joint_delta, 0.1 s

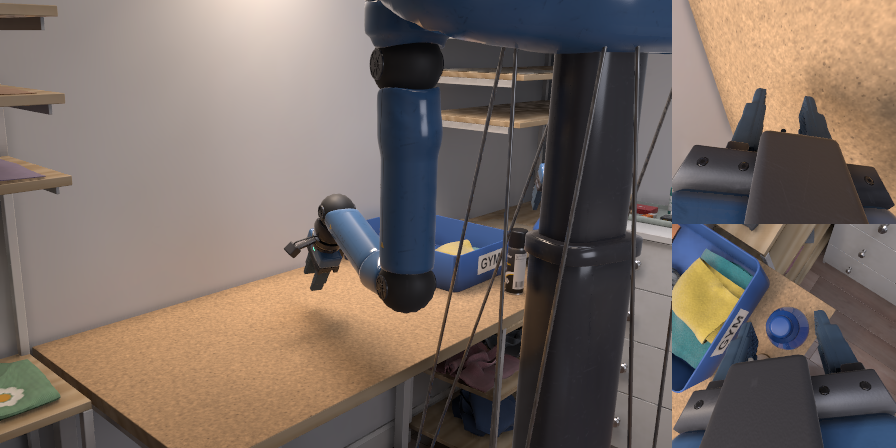R joints 36 -3 136 5 -97 -6, 418 -435 219, 51 -26 -82, -46 -89 0, 64. L joints -4 -10 117 -1 -72 -88, 490 193 85, 56 -2 -83, -83 4 -56, 39. Torso joints 676. Base. Camera -892 813 615, 87 -42 -26, -44 -90 1

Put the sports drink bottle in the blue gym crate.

R495501470496530502500 B500500500
